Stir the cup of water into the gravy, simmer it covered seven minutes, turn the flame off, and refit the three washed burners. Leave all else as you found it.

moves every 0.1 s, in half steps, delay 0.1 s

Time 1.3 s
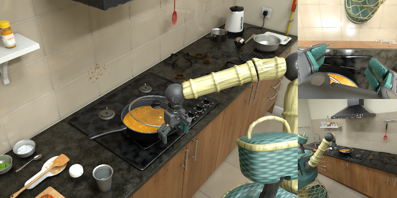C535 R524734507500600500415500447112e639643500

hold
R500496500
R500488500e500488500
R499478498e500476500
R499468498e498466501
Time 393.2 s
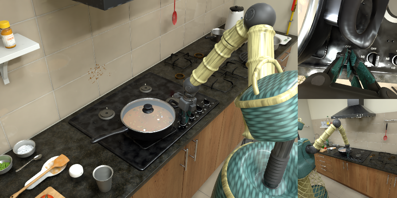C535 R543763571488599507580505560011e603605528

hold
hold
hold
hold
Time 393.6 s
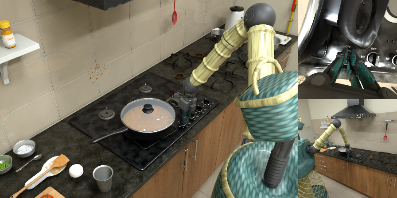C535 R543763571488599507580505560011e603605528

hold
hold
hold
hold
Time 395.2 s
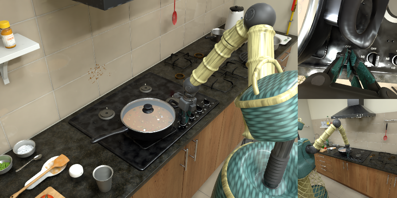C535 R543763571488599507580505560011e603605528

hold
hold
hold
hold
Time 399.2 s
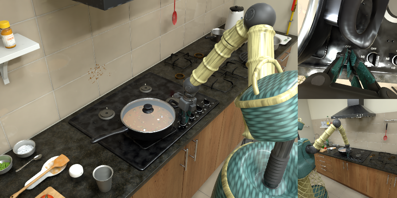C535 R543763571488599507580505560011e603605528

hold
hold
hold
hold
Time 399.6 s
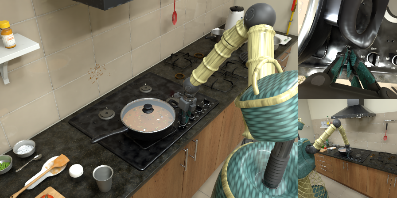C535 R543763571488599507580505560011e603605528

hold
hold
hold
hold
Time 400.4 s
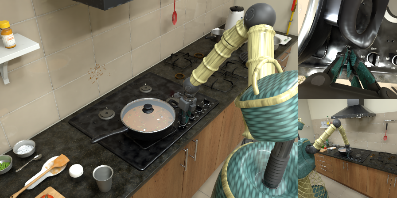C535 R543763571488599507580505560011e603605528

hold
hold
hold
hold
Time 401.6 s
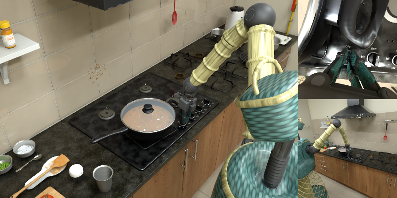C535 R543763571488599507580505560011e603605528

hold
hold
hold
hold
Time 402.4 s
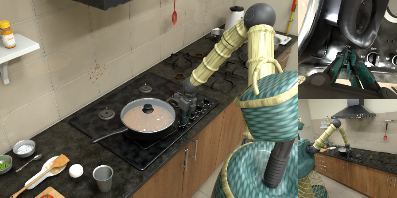C535 R543763571488599507580505560011e603605528

hold
hold
hold
hold
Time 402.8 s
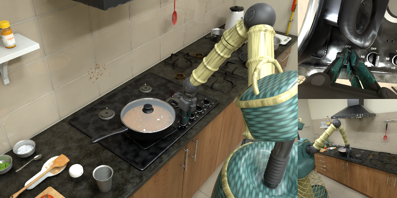C535 R543763571488599507580505560011e603605528

hold
hold
hold
hold
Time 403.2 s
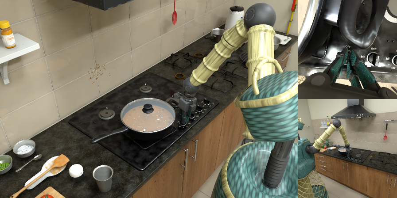C535 R543763571488599507580505560011e603605528

hold
hold
hold
hold
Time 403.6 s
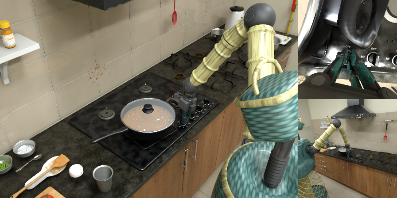C535 R543763571488599507580505560011e603605528

hold
hold
hold
hold
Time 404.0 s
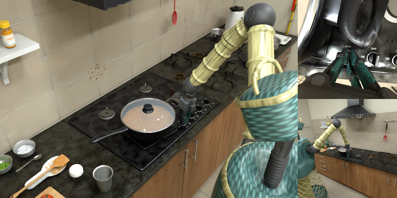C535 R543763571488599507580505560011e603605528

hold
hold
hold
hold
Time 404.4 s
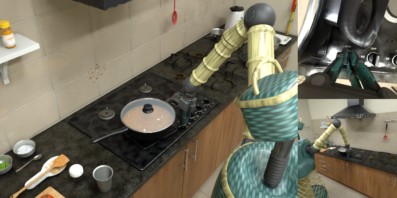C535 R543763571488599507580505560011e603605528

hold
hold
hold
hold
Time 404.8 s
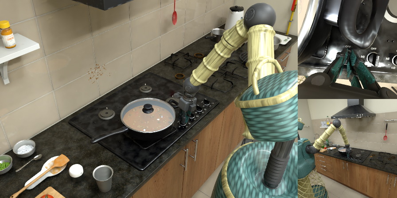C535 R543763571488599507580505560011e603605528

hold
hold
hold
hold
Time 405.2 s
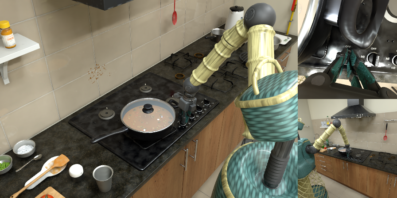C535 R543763571488599507580505560011e603605528

hold
hold
hold
hold
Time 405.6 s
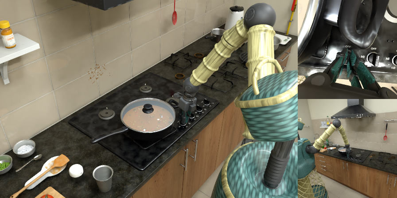C535 R543763571488599507580505560011e603605528

hold
hold
hold
hold
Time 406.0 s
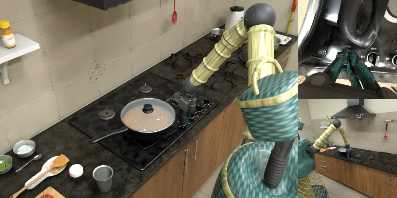C535 R543763571488599507580505560011e603605528

hold
hold
hold
hold
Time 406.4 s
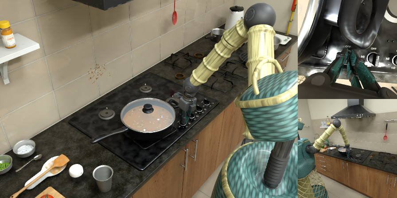C535 R543763571488599507580505560011e603605528

hold
hold
hold
hold
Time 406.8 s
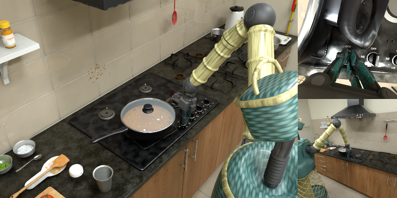C535 R543763571488599507580505560011e603605528

hold
hold
hold
hold
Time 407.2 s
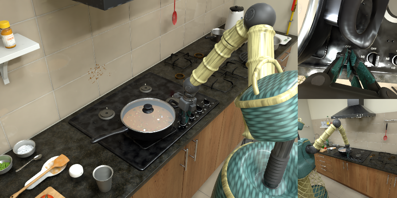C535 R543763571488599507580505560011e603605528

hold
hold
hold
hold
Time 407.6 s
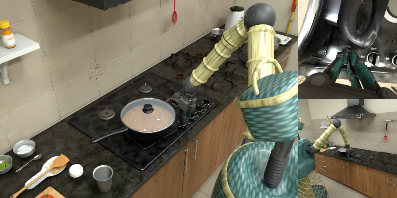C535 R543763571488599507580505560011e603605528

hold
hold
hold
hold
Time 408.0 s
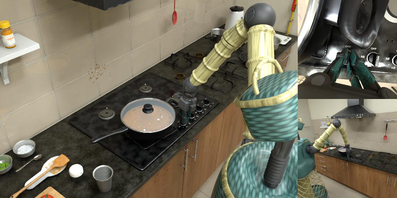C535 R543763571488599507580505560011e603605528

hold
hold
hold
hold
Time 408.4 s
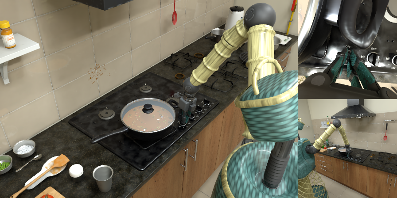C535 R543763571488599507580505560011e603605528

hold
hold
hold
hold
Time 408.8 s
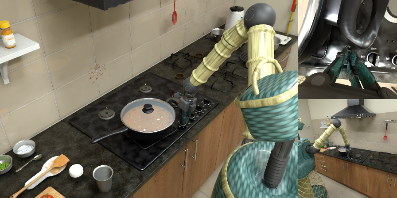C535 R543763571488599507580505560011e603605528

hold
hold
hold
hold
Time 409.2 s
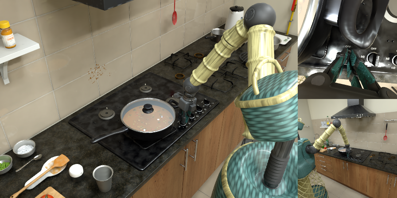C535 R543763571488599507580505560011e603605528

hold
hold
hold
hold
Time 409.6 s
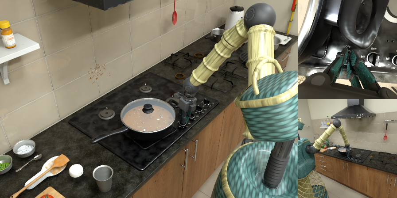C535 R543763571488599507580505560011e603605528

hold
hold
hold
hold
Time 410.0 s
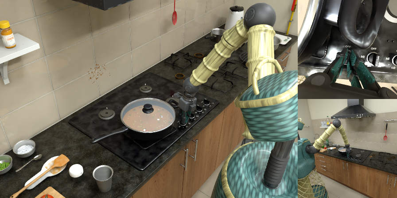C535 R543763571488599507580505560011e603605528

hold
hold
hold
hold
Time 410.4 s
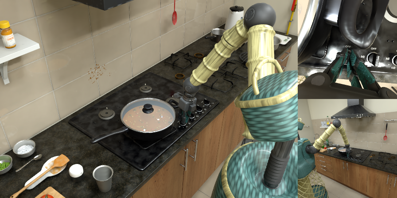C535 R543763571488599507580505560011e603605528

hold
hold
hold
hold
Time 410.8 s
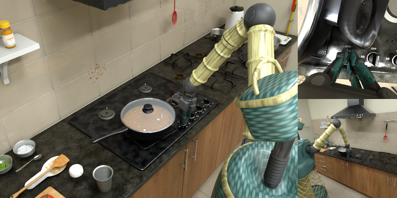C535 R543763571488599507580505560011e603605528

hold
hold
hold
hold
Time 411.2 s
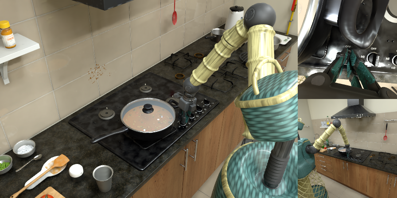C535 R543763571488599507580505560011e603605528

hold
hold
hold
hold
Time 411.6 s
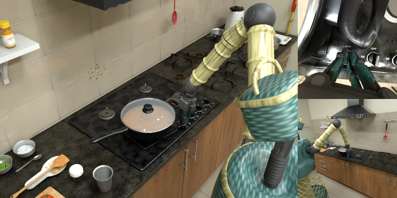C535 R543763571488599507580505560011e603605528

hold
hold
hold
hold
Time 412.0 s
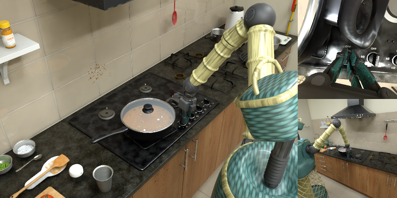C535 R543763571488599507580505560011e603605528

hold
hold
hold
hold
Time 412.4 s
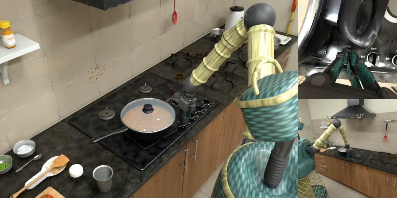C535 R543763571488599507580505560011e603605528

hold
hold
hold
hold
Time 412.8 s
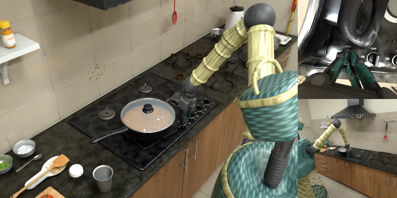C535 R543763571488599507580505560011e603605528

hold
hold
hold
hold
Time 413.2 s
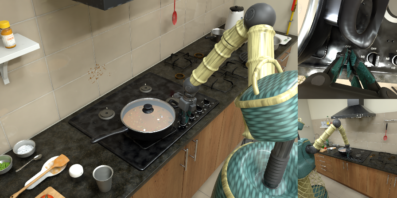C535 R543763571488599507580505560011e603605528

hold
hold
hold
hold
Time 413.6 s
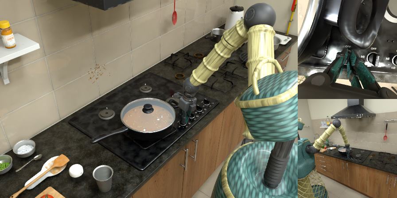C535 R543763571488599507580505560011e603605528

hold
hold
hold
hold
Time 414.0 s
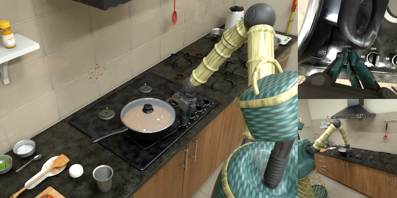C535 R543763571488599507580505560011e603605528

hold
hold
hold
hold
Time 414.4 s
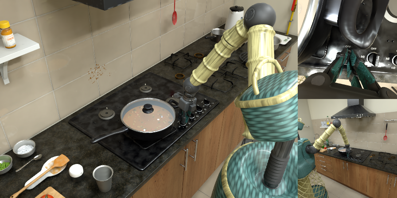C535 R543763571488599507580505560011e603605528

hold
hold
hold
hold
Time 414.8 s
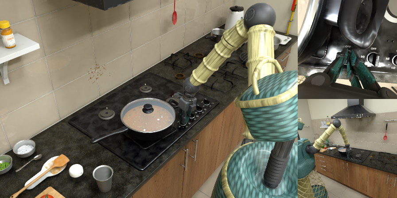C535 R543763571488599507580505560011e603605528

hold
hold
hold
hold
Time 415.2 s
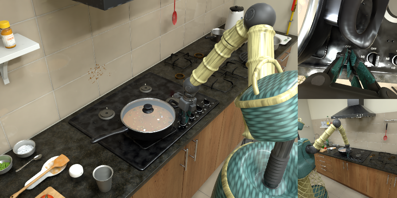C535 R543763571488599507580505560011e603605528

hold
hold
hold
hold
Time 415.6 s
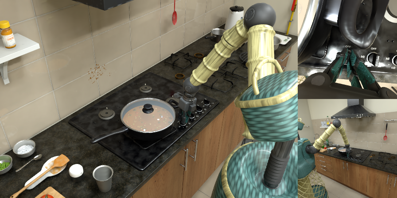C535 R543763571488599507580505560011e603605528

hold
hold
hold
hold
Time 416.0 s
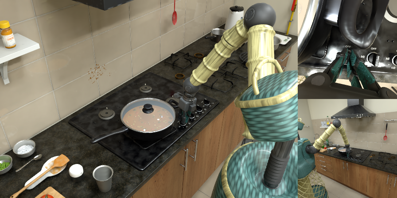C535 R543763571488599507580505560011e603605528

hold
hold
hold
hold
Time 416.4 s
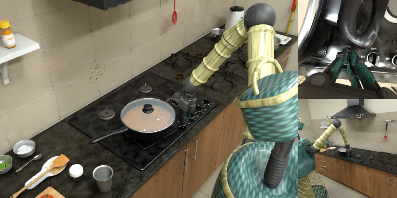C535 R543763571488599507580505560011e603605528

hold
hold
hold
hold
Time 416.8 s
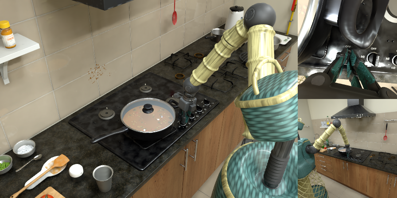C535 R543763571488599507580505560011e603605528

hold
hold
hold
hold
